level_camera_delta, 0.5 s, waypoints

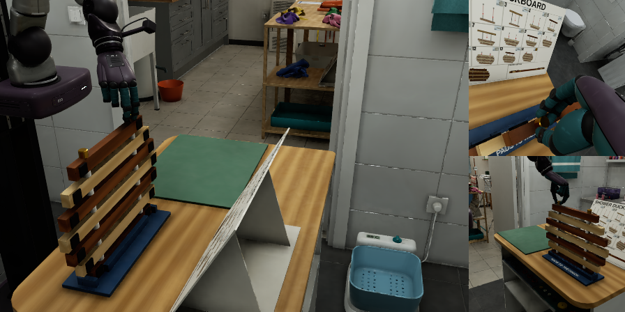R -237 389 1016, 0 100 1, 41 1 -91, 8, tips 14 34 124, 24 58 126, 6 56 125, -10 43 56, -22 42 51. Base. Camera 689, 0 44 90, 100 0 0

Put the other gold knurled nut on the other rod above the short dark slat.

R502500501499607501492t504513496i498492497m500493497r500500500l501500500 B500500500
